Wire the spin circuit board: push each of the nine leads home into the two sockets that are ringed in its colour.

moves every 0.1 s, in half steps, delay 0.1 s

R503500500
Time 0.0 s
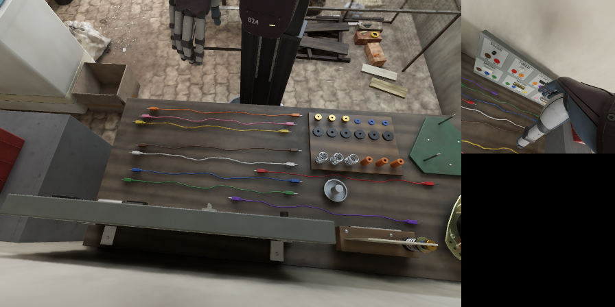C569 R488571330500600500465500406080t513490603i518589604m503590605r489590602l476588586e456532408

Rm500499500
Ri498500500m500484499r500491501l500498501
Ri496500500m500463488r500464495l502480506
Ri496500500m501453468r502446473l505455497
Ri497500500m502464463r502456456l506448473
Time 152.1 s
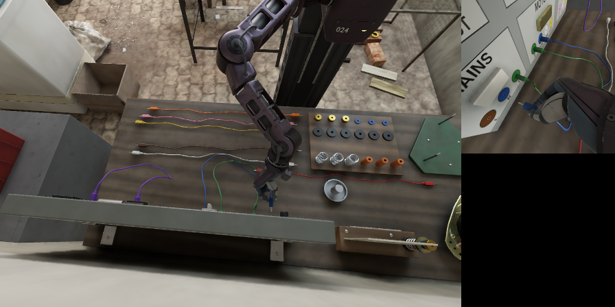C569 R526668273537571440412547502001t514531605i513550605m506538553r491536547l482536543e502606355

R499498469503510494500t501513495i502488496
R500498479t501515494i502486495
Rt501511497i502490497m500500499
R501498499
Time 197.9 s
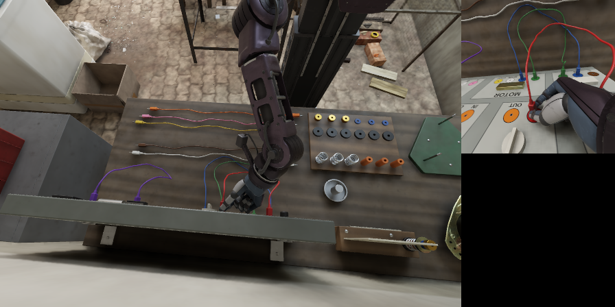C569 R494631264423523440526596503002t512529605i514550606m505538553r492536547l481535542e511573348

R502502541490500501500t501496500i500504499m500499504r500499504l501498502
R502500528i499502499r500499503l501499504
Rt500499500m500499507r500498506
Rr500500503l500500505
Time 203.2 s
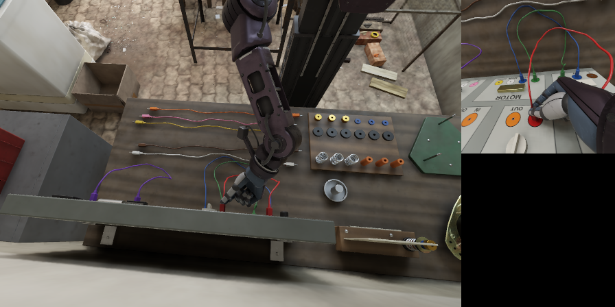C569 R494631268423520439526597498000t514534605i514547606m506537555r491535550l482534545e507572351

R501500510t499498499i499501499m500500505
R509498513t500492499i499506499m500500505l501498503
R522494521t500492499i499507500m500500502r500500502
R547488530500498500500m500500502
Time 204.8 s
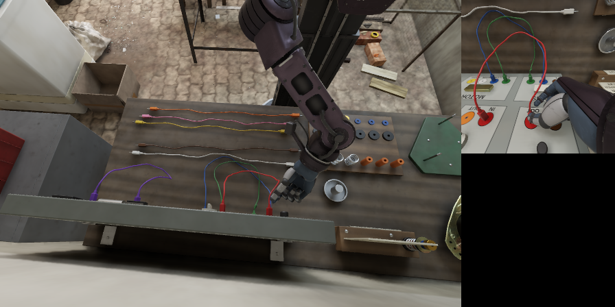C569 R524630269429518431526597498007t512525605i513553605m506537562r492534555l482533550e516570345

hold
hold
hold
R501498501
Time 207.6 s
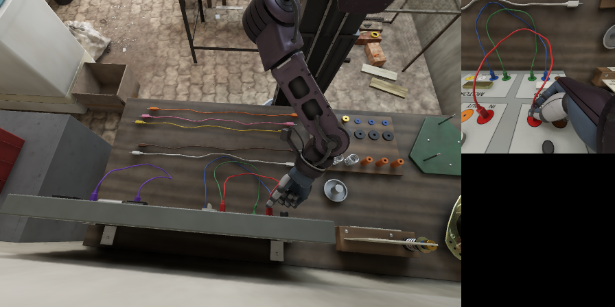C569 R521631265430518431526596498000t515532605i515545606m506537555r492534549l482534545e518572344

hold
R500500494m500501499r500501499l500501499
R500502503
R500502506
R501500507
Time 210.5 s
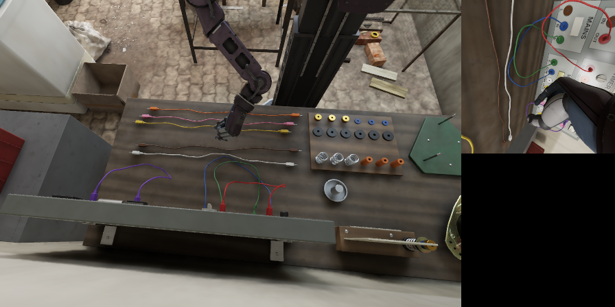C569 R483658330421561502506511401010t513523604i513556605m506537562r492534555l482533550e478587395

R475524577484522485500
R494514565488514490500
R508506544
R512502525499504499500
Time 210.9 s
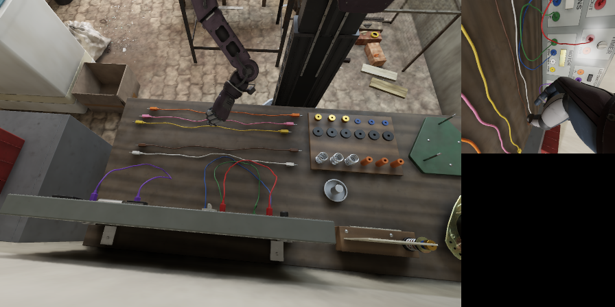C569 R478662346427569505494500400010t513523604i513556605m506537562r492534555l482533550e476586404

R509500510500502500500
hold
hold
hold
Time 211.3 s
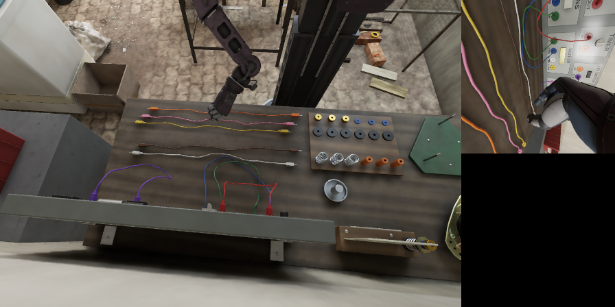C569 R479663348428569505493499400010t513523604i513556605m506537562r492534555l482533550e476586404

hold
hold
R503500497
hold
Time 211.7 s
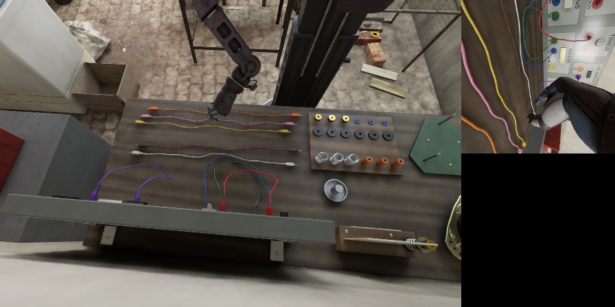C569 R479663348428569505492500400010t513523604i513556605m506537562r492534555l482533550e476586404

hold
hold
hold
B501496500
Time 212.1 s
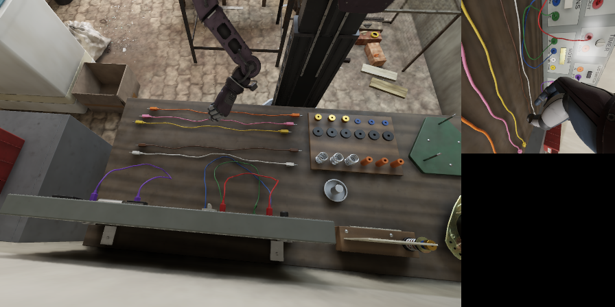C569 R480663348428569505492500400010t513523604i513556605m506537562r492534555l482533550e477586404

B504489500
B509479500
B513470500
B516461500
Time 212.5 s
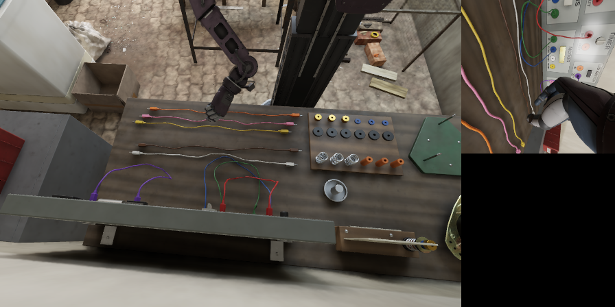C569 R474662346427569505493499400010t513523604i513556605m506537562r492534555l482533550e468586401

B518455500
B520449500
B521447500
B522446500
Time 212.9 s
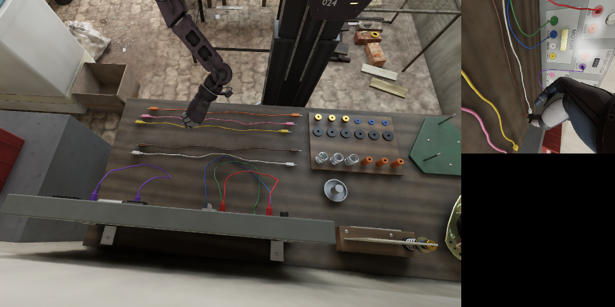C569 R452663339428569505493500400010t513523604i513556605m506537562r492534555l482533550e446586394

B522448500
B521450500
B519454500
B516461500
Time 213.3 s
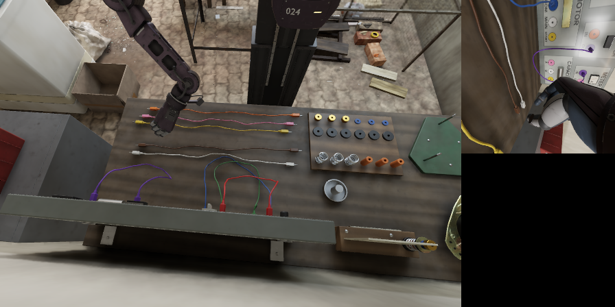C569 R429663332428569505492500400010t513523604i513556605m506537562r492534555l482533550e424586387

B513468500
B509477500
B505487500
hold
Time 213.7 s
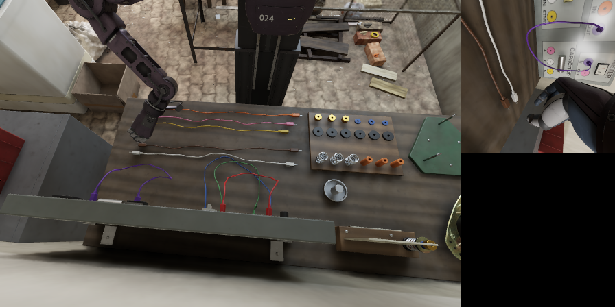C569 R416663327428569505492500400010t513523604i513556605m506537562r492534555l482533550e413586383

hold
hold
hold
hold
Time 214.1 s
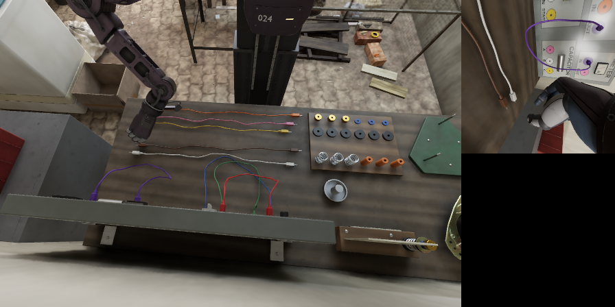C569 R416662328428569505493499400010t513523604i513556605m506537562r492534555l482533550e413586384

hold
hold
hold
R506488500500496500500
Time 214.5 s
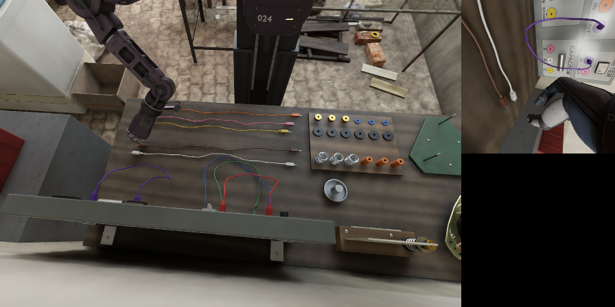C569 R416663328428569505492500400010t513523604i513556605m506537562r492534555l482533550e413586384

R507480499497492500500
R510484499493484501500
R516498499491478502500
R513530496498492510500
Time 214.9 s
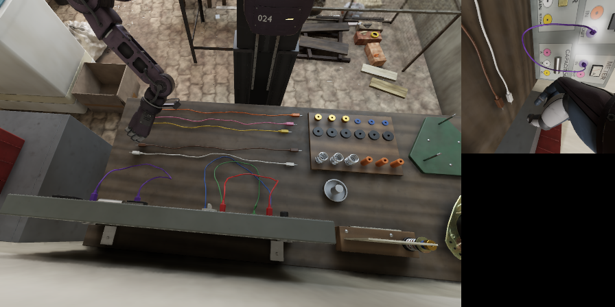C569 R417660327427569497501496400010t513523604i513556605m506537562r492534555l482533550e412585387

R510558493505510514500e519562456
R509558492505516512500e522578483
R504542496504512507500e520574519
R497532503504510504500e520564536
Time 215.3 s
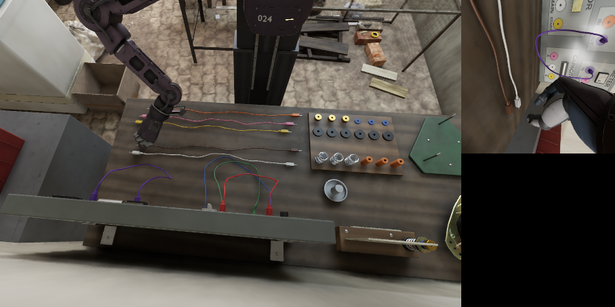C569 R419670326422563502497498400010t513523604i513556605m506537562r492534555l482533550e416599383

R497524506503506503500e514544525
R498516504e508522512
R500508500e503506503
R501504499
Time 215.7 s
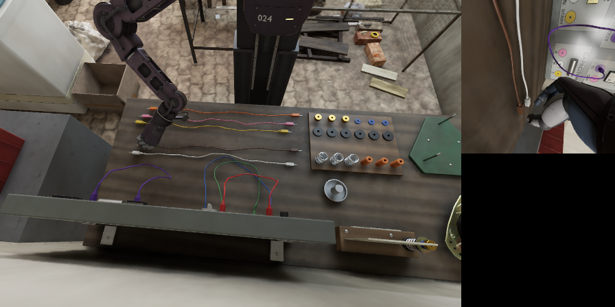C569 R418675327421561505493500400010t513523604i513556605m506537562r492534555l482533550e418605387

hold
hold
hold
R496508501499498496500
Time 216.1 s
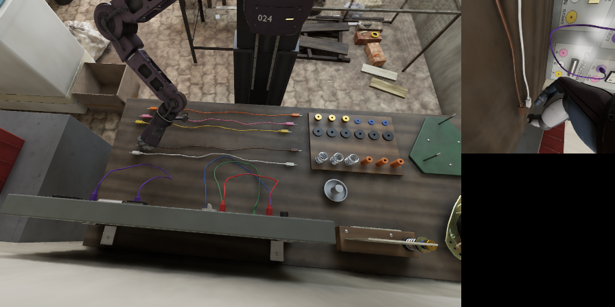C569 R418675327421561505493500400010t513523604i513556605m506537562r492534555l482533550e418605387

R489518502500496492500
R489526502500496489500
R493528501499494487500t500505500i500496500
R497522500499496490500
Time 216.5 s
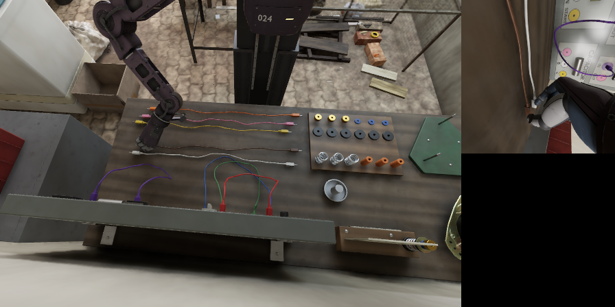C569 R416681327426567502497500400009t513524604i513555605m506537562r492534555l482533550e418604388

R500514500i500496500
Rt500504500i500496500
Rt501504500i501496500
Rt501505500i501495500
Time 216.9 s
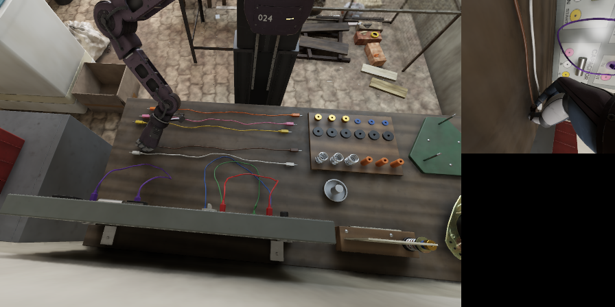C569 R415682327427568502497499400003t512528605i513552606m506537562r492534555l482533550e418604388

Rt501505500i501494500
R501498501t501503499i501496499
R501488501t501508497i501492497m500500498r500500499l500500499
R500470500t501509497i502490496m500500497r500500497l500500498
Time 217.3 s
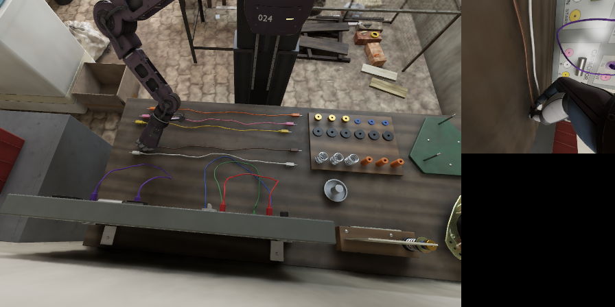C569 R415681327427569502497500400001t513529605i513550606m506537562r492534555l482533550e417604388

R501456499t501507498i501494498
R503458500t500504499i500496499m500500497l500500498
R503470500i500496499r500500498l500500498
R500484500l500501498
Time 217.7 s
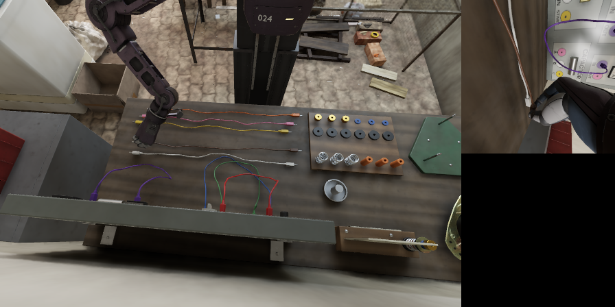C569 R415673327427569502497500400001t512530605i513550606m506537558r492534552l482533547e415598389

hold
R503498500
hold
R503496500t501506498i501494498
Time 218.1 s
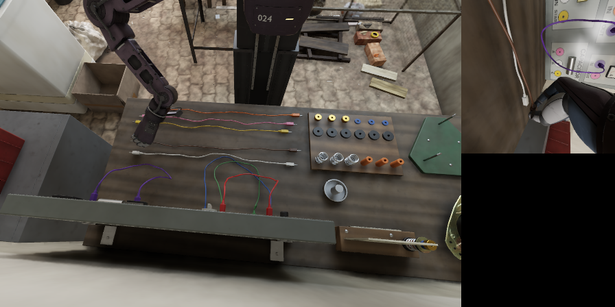C569 R415672327427569502497500400001t512529605i513550606m506537558r492534551l482534546e415598390

R501486499t501511496i502489496m500500498r500501499l500500499
R507474499500498500500r500501498l500501498
R537466499501494501500t501512496i502488496m500500497
R564466499501488501500r499500498l500501498
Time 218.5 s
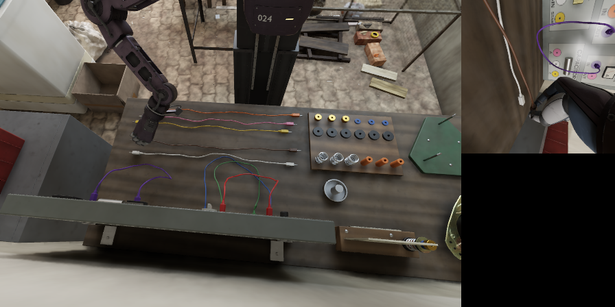C569 R418668327427568501499500400000t512530604i513549605m506537556r492535549l482535544e414596390

R564476499501490501500m500500498r499501498
R550488498501492501500t502515495i502486495m500501498
R541496498501492501500t502512496i502488496
R543498496501492501500e515542522
